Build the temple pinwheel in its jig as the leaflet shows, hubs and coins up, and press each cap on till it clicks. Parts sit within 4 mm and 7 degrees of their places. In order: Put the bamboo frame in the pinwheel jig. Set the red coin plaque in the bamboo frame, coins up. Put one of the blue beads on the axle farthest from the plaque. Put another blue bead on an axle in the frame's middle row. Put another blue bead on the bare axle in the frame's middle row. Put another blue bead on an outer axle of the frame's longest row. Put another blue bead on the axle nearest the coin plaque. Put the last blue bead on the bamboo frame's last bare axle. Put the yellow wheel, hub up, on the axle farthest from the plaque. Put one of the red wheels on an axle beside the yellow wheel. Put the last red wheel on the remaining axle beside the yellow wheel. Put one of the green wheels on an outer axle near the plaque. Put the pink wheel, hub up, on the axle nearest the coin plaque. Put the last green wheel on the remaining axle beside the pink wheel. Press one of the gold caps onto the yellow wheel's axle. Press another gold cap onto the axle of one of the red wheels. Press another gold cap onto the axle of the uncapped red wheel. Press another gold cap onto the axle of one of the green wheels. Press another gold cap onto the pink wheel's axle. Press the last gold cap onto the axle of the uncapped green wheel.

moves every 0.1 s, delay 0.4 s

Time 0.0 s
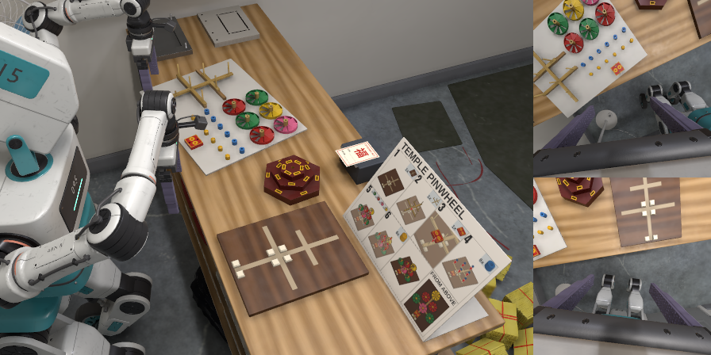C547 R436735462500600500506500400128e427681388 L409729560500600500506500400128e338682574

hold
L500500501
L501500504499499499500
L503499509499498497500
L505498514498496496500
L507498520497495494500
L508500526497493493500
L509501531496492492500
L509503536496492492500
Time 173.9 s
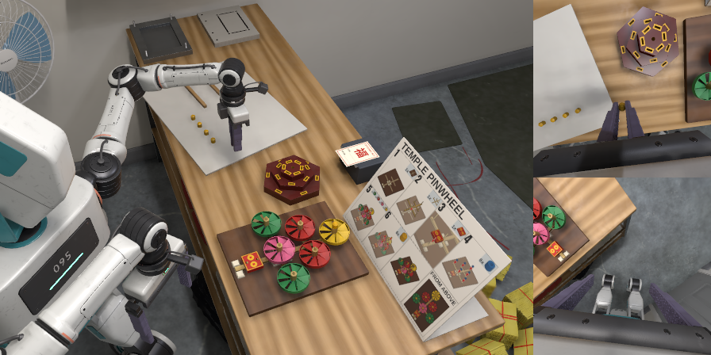C547 R442735379500600500456500410128e398681320 L472763528499600500536501407015e397709538

L529501455
L529500455
L529500455
L529500455
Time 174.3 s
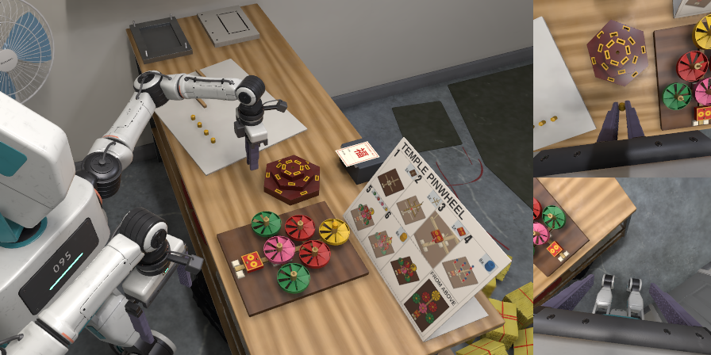C547 R442735379500600500456500410128e398681320 L484763508500600500535500407015e415713536

L529500455e542511470
L529500455e538506467
L529500454e536503464
L528501454e532499463
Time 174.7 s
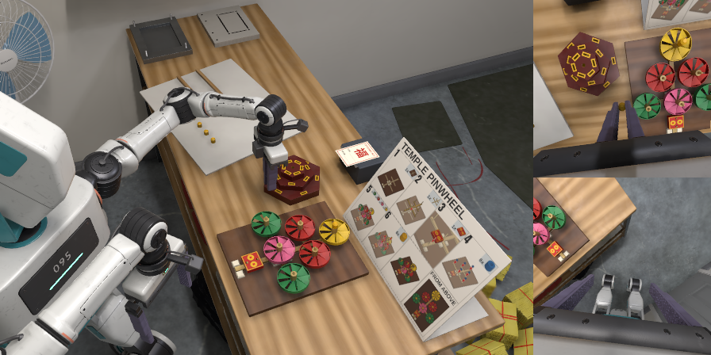C547 R442735379500600500456500410128e398681320 L497763488499600500536500407015e435720527

L528500456e528492464
L527501459e524488465
Re499499500 L525502462e520491465
L521507468e515497470
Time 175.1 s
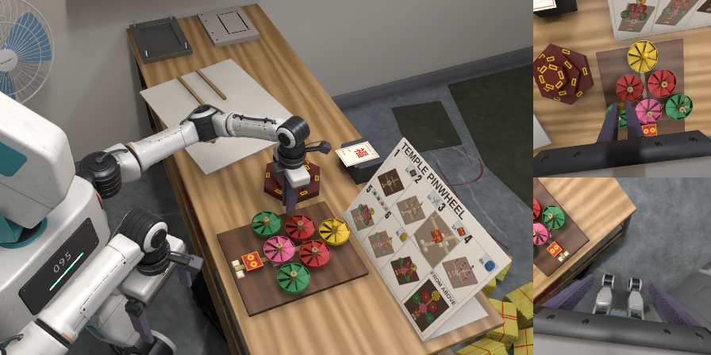C547 R442735379500600500456500410128e398681320 L509763468499600500536500407015e453724512

L517512475e510502475
L511516485500500499500e506505486
L505516492e503505494
L502510497e500503500
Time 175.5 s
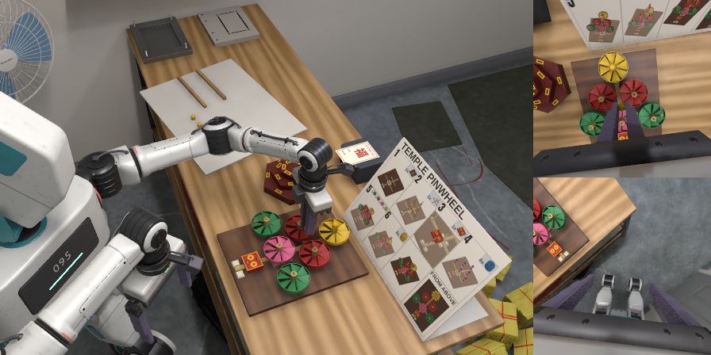C547 R442735379500600500456500410128e397680320 L520764451499600500536500407015e464720495

hold
hold
hold
L500503501
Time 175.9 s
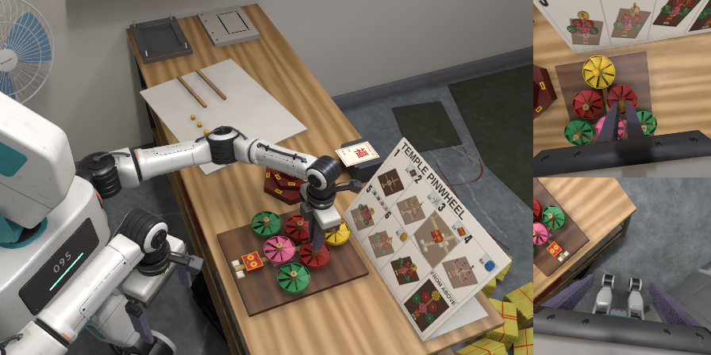C547 R442735379500600500456500410128e397680320 L524770444500600500536500407015e467722488

L500505502
L500507501
L500508500
L500509500
L500509500
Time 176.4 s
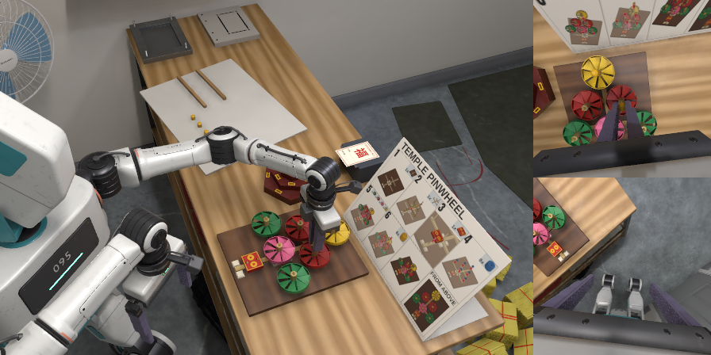C547 R442735379500600500456500410128e397680320 L525771444500600500536500407015e467722488

L500508500
L500511500
hold
hold
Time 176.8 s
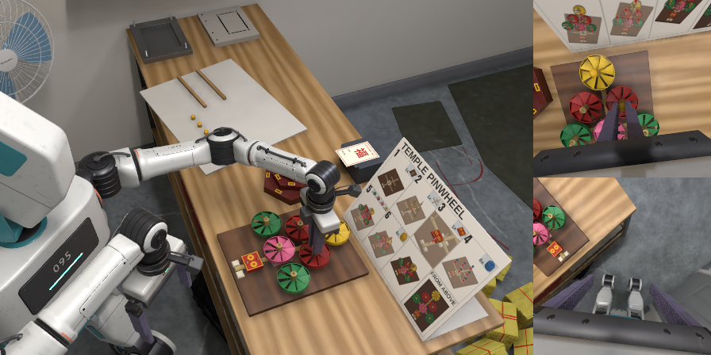C547 R442735379500600500456500410128e397680320 L525774445500600500536500407015e466723489

L500507500
L500503500
L500500500
L500497500
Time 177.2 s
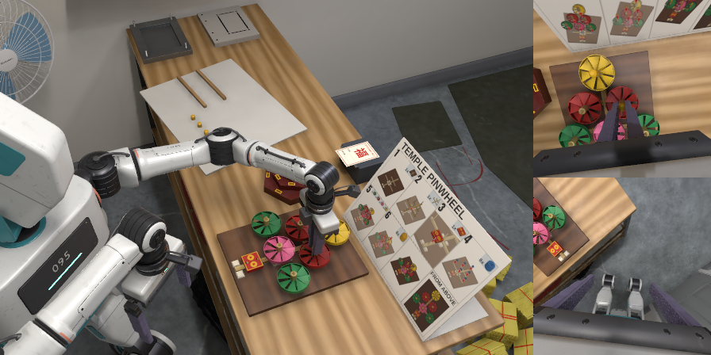C547 R442735379500600500456500410128e397680320 L525775445501600500536499407015e466724489

L500496500
hold
hold
hold
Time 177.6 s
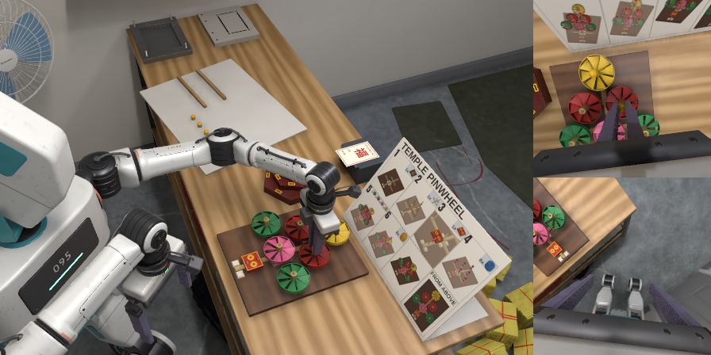C547 R442735379500600500456500410128e397680320 L525775445500600500536500407015e466724489

L500501500
L500502500500500500513
L500502500
hold
hold
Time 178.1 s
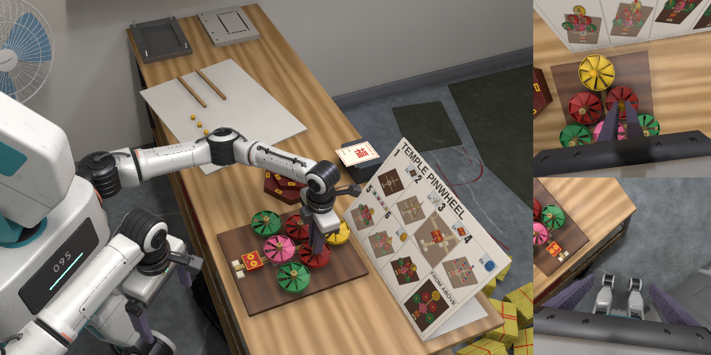C547 R442735379500600500456500410128e397680320 L525774445500600500536500407015e466723489

hold
hold
hold
hold
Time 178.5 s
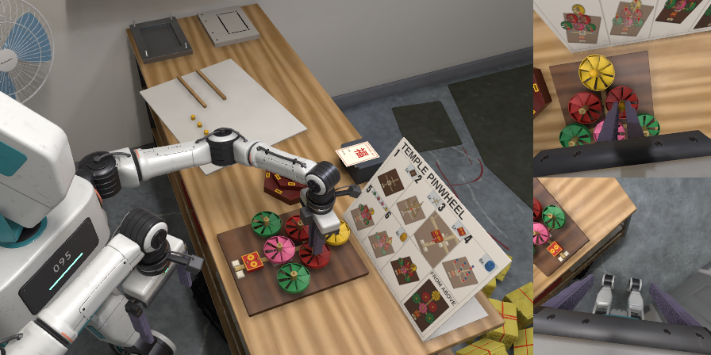C547 R442735379500600500456500410128e397680320 L525774445500600500536500407025e466724489

L500492500
L499483502500500500503
L494475509
L488473518
L480482531
L474494541
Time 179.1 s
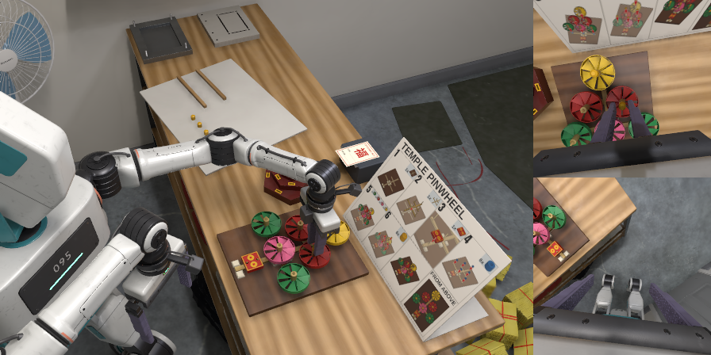C547 R442735379500600500456500410128e397680320 L525772445500600500536500407028e466723489

L470501547
L469502547
L469501547
L470501547
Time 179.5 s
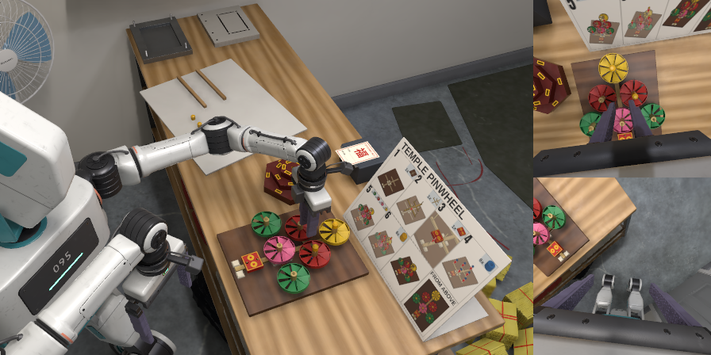C547 R442735379500600500456500410128e397680320 L518763455501600500535500407031e463721496

L470502547
L470502547
L469501547
L470501547e457494524
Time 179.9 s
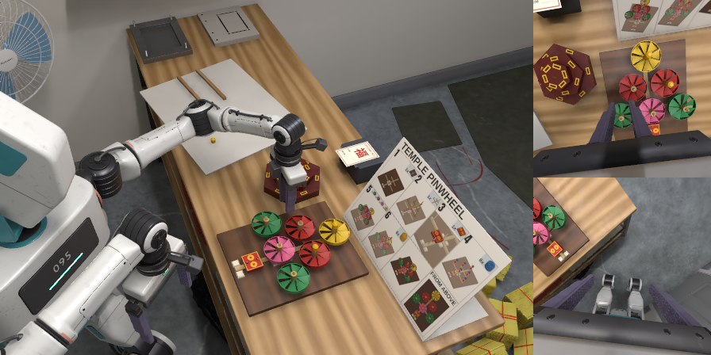C547 R442735379500600500456500410128e397680320 L505763476501600500536499407031e450722515

L470501547e457497520
L470501547
L470501547
L469502547
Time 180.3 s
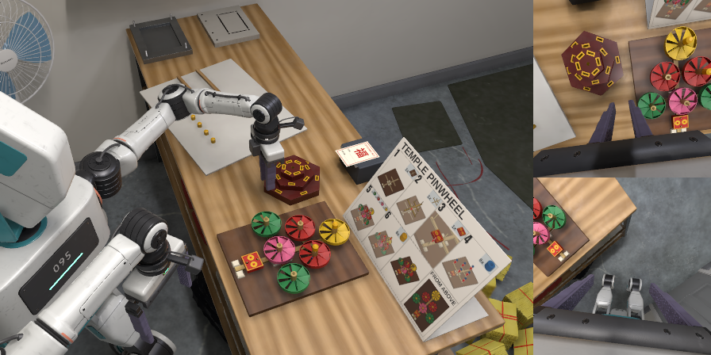C547 R442735379500600500456500410128e397680320 L492764496501600500535500407031e431719530

L470502546e459491506
L470501546e459485503
L470500547e463483500
L470501547
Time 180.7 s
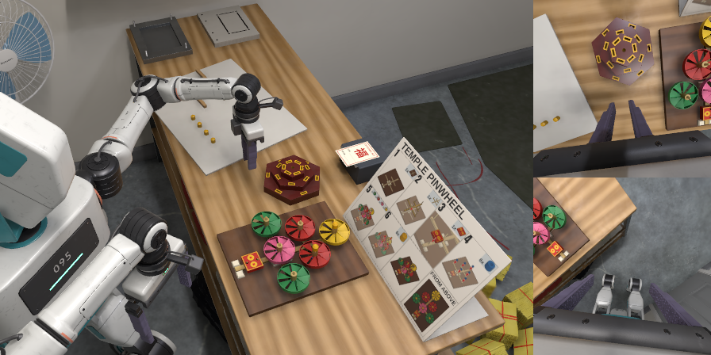C547 R442735379500600500456500410128e397681320 L479764517501600500535499407031e412717537

L470503547
L471505546
L473509542
L476515537
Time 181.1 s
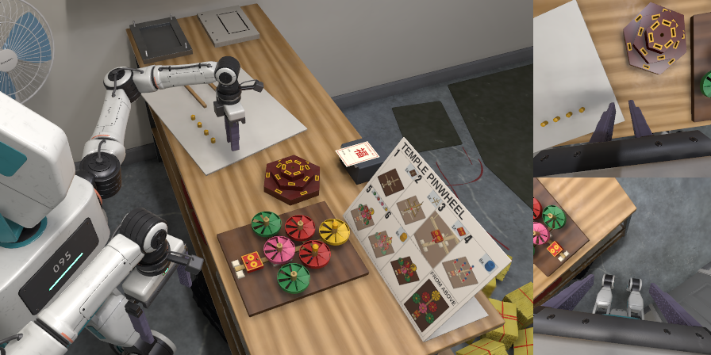C547 R442735379500600500456500410128e397680320 L466765538500600500535500406031e394712539

L481524531
L485529524
L491527514
L496521506
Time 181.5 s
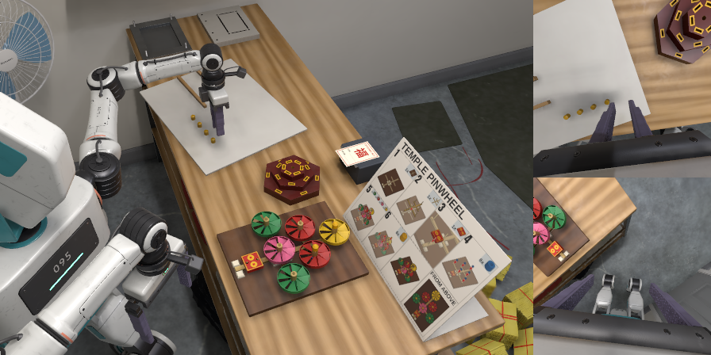C547 R442735379500600500456500410128e397681320 L454768557500600499535499406031e383711538

L500511502
L500503500
hold
L500500500
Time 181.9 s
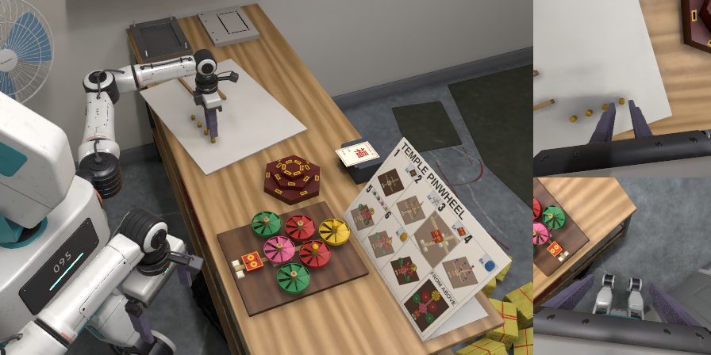C547 R442735379500600500456500410128e397681320 L448780566500600500535500406031e379713538

hold
L500504500
L500508499
L500512499
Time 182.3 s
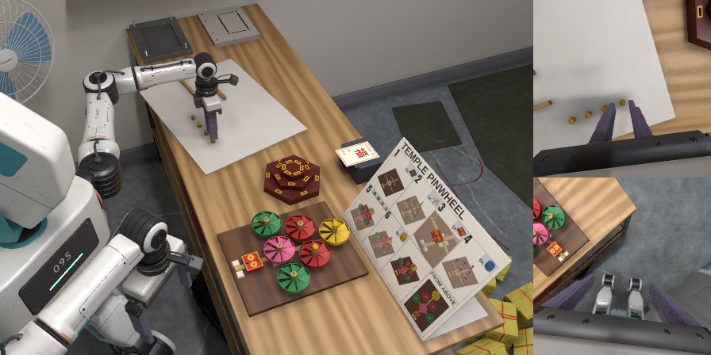C547 R442735379500600500456500410128e397680320 L448781566500600500536500407031e379714538

L500514499
L500513500e501508501
L500509500
L500505500
hold
